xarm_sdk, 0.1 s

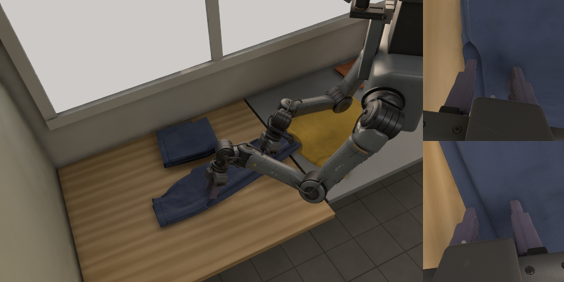R 447 169 42, 33 41 -85, 63 -77 -13, 42. L 601 369 41, 24 31 -92, 59 -80 -11, 42. Base. Camera 202 1236 1355, 27 -63 -73, -95 -30 -9
right.set_servo_cartesian([447.4, 169.2, 42.1, -171.6, -30.8, 35.0])
right.set_gripper_position(380)
left.set_servo_cartesian([600.7, 368.8, 41.4, -173.0, -22.0, 33.5])
left.set_gripper_position(381)
base.move(0.0, 0.0, 0.0)

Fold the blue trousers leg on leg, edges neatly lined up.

right.set_servo_cartesian([449.1, 167.6, 36.1, -171.5, -30.9, 35.0])
left.set_servo_cartesian([603.3, 367.0, 34.4, -172.9, -22.0, 33.5])
base.move(0.1, 0.0, 0.0)
